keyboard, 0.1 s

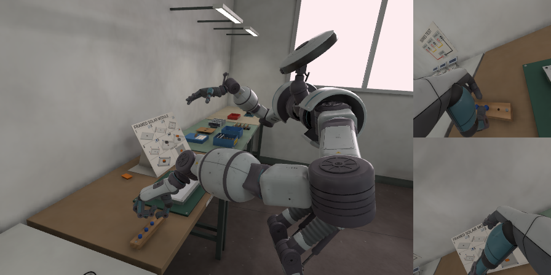R -44 220 1415, -49 43 -76, -81 9 58, 119, tips 21 -14 152, 30 130 154, 6 130 155. L -174 537 713, -9 100 -1, 98 9 20, 9, tips 24 -37 133, 26 -79 136, 9 -54 93. Camera 1385, 1 30 95, 100 -4 0

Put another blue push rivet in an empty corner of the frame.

L> f5
